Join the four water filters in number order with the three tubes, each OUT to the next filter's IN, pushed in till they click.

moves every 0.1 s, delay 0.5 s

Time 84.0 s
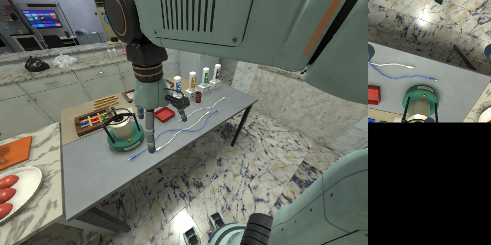C543 R482564315500600500409500458142t500418647i571541647m429541647e547509260

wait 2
B501498500
B503495501
B505492502
B506490502
B507488502
B508486503
B510484504
B512481504
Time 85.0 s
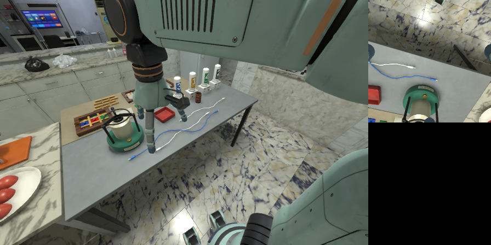C543 R482564316500600500409500458142t500418647i571541647m429541647e547509260

B513479504
B513477504
B515475505
B516474506
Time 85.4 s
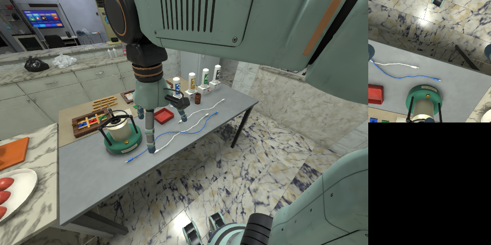C543 R482564316500600501409500458142t500418647i571541647m429541647e546509259

B517472506
B518470506
B519468506
B520467507
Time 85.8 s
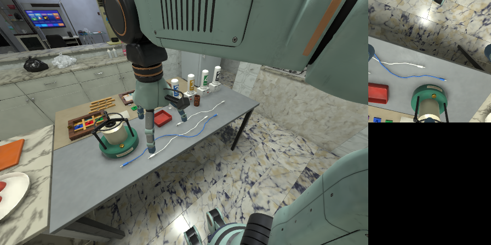C543 R482564316500600501409500458142t500418647i571541647m429541647e546509259

B520467507
B521465507
B522464507
B522463507
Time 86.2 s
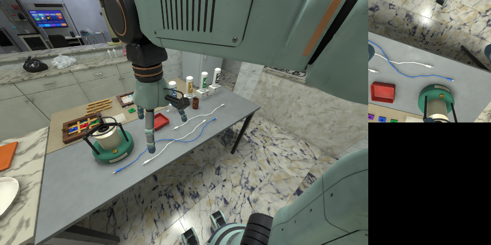C543 R482564316500600501409500458142t500418647i571541647m429541647e546509258

B523462508
B524461508
B524461508
B524460508
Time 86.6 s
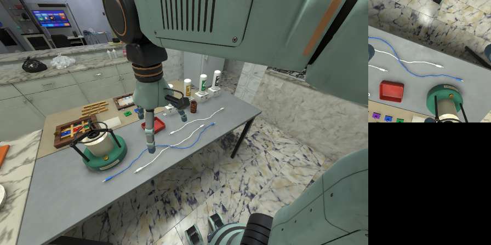C543 R482564316500600501409500458142t500418647i571541647m429541647e546509258

B524460508
B524460508
B524460508
B525460509
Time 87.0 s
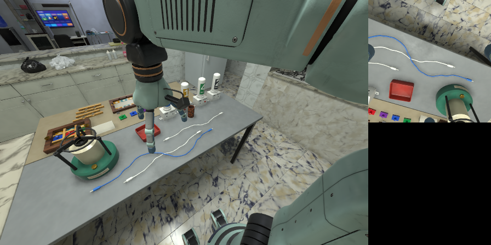C543 R482564316500600500409500458142t500418647i571541647m429541647e545509258

B524461508
B523462508
B523462508
B523462508
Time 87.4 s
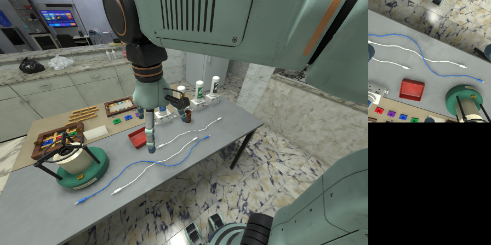C543 R482564316500600500409500458142t500418647i571541647m429541647e545509258

B522463507
B521465507
B521466507
B520468507
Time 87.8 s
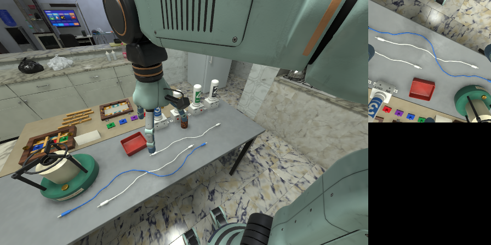C543 R482564316500600501409500458142t500418647i571541647m429541647e547509260

B519469506
B518470506
B517472506
B516473505
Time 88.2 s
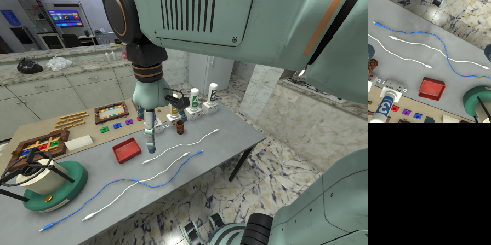C543 R482564316500600500409500458142t500418647i571541647m429541647e546509258

B514475505
B513478505
B513479504
B512481503
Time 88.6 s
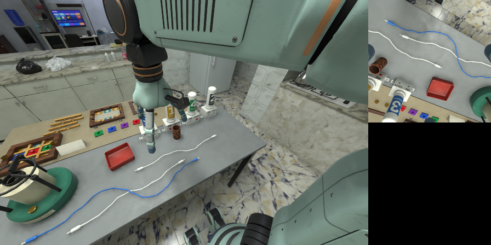C543 R482564316500600500409500458142t500418647i571541647m429541647e546509258

B510484503
B508486503
B507488503
B506490502
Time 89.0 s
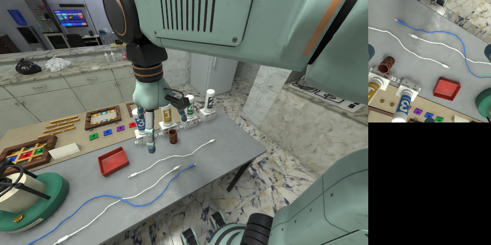C543 R482564316500600500409500458142t500418647i571541647m429541647e547509260

B505493502
B503495501
hold
hold
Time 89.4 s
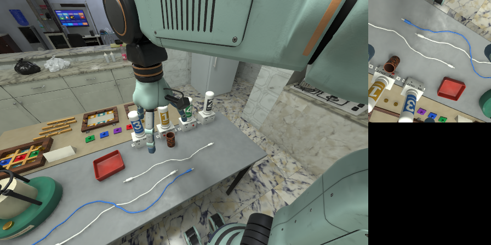C543 R482564316500600500409500458142t500418647i571541647m429541647e547509260

hold
hold
hold
hold
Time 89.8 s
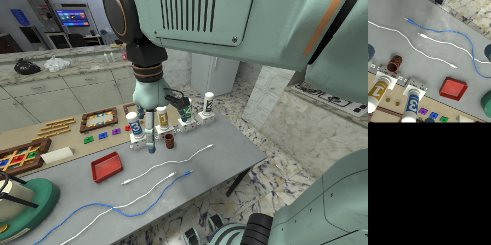C543 R482564315500600500409500458142t500418647i571541647m429541647e547509259

hold
hold
hold
hold
hold
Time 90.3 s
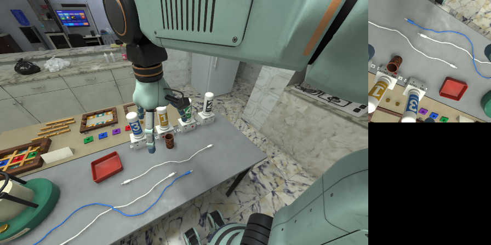C543 R482564315500600500409500458142t500418647i571541647m429541647e547509260

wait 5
R505508505500503500500t500505500i495497500m505497500
R511517511500506500500t500512500i490494500m510494500
R517524516500510500500t500511500i490494500m510494500
R521531520500513500500t500509499i491495499m509495499
R525538524500517499500t500506500i491495500m509495500
R529545527500520499500t500505500i490495500m510495500
R531546528500521500500t500506500i490494500m510494500
R531546529501522500500t500507500i490494500m510494500
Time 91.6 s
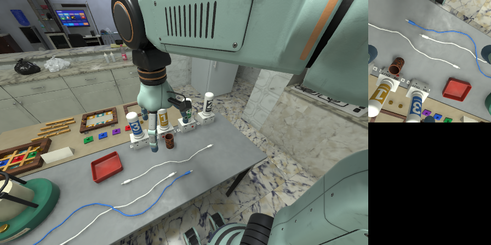C543 R484567318500600500407500462135t500424647i565538647m435538647e547509259

R531547530501523499500t500508500i490494500m510494500
R530547529501524499500t500508500i490494499m510494499
R531547529501524500500t500508500i490494494m510494494
R531547530501524500500t500509500i490494490m510494490
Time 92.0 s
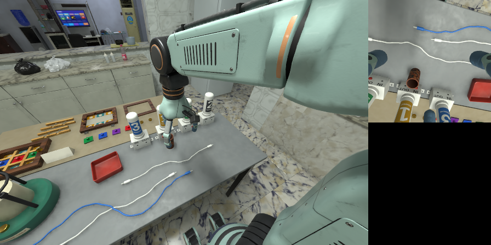C543 R496587329500600499400500490107t500435647i552530647m448530647e544509261

R531547530501524499500t500509500i489494488m511494488
R531548530501524499500t500511494i490494491m510494491
R530547529501522499500t500512490i496498495m504498495
R530547529501522499500t500512488i497499498m503499498
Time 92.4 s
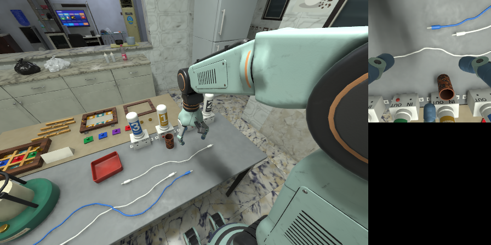C543 R508604341500600499402500521085t500444647i541524647m459524647e540511268

R529545528501521500500t500512491i498499500m502499500
R527543526501519500500t500509498i496498499m504498499
R524538524501516499500t500507501i486492493m514492493
R519531520501513499500t500496502i500499500m500499500
